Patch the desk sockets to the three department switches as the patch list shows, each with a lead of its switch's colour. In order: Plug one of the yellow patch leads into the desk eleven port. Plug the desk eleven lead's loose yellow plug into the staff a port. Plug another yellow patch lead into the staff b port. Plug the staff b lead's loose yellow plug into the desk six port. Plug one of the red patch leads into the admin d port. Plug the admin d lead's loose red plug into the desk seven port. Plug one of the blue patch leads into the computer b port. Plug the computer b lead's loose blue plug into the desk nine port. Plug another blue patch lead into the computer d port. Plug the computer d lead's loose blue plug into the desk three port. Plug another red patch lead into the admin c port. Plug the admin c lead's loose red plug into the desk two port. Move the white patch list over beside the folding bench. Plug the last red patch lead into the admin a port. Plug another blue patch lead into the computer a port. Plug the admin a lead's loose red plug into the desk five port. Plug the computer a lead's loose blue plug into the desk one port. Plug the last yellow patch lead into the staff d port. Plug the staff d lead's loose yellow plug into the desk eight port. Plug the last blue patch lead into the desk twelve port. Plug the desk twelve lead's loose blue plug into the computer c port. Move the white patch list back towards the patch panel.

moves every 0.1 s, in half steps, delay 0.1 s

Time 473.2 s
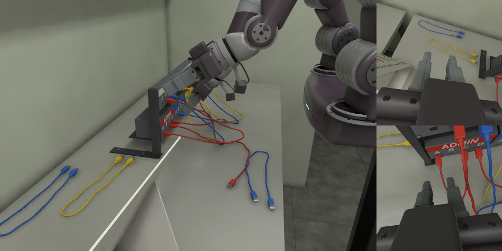C525 R498601496443581514523500597027e566495494 L489558420416553510511500599028e577469413

R523512474500472504500
R532520460500460504500
R541524451498450504500
R546528447498446504500
R548528446496444503500
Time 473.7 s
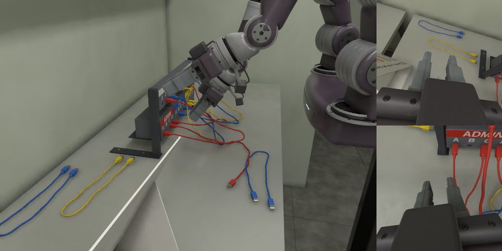C525 R505606487439580497494500600027e571498495 L489558419416553510511500599028e577469413

R549530444496444503500
R551530445496444503500
R551530445496444503500
R553528446496442503500
R555528447496442503500
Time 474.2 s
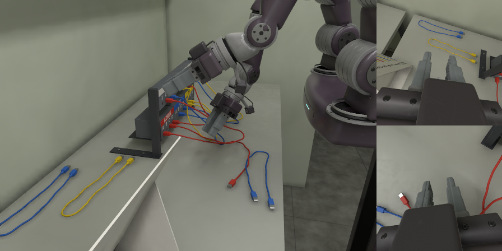C525 R518614473447578466446500584027e569504497 L489558420416553510511500599028e577469413

R555528447495444502500
R555528447495444502500
R555528450495444502500
R554528452494444503500
R554530452495444502500
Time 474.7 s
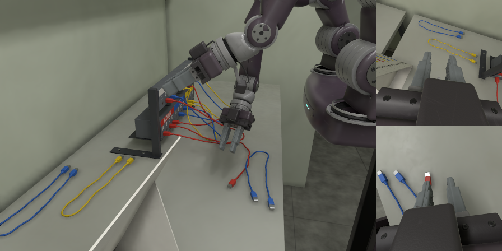C525 R532623459471575441411501546027e563512496 L489558420416553510511500599028e577469413

R556528453495444502500
R554526456495448502500
R546522463496454503500
R534516473497466501500
R522510484497478501500
